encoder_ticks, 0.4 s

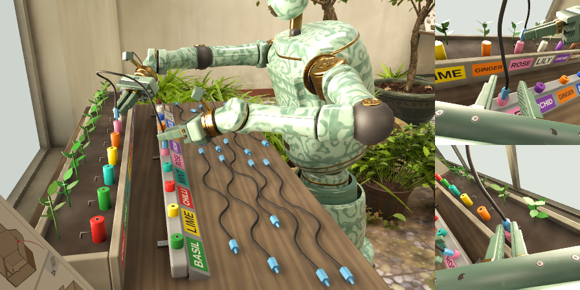R joints 108 -1 -83 60 83 -44 29, 729 169 128, 54 67 -52, 77 -64 -2, 12. L joints 83 83 -71 124 53 -22 42, 608 285 92, 82 -47 -34, -50 -87 -1, 36. Torso joints 137. Base. Camera 647 1224 437, -17 -91 -37, -98 18 1
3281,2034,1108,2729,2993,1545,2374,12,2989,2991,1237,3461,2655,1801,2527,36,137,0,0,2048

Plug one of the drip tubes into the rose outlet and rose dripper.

3285,2029,1087,2717,3009,1558,2367,0,2991,2991,1237,3460,2659,1801,2524,36,137,0,0,2048
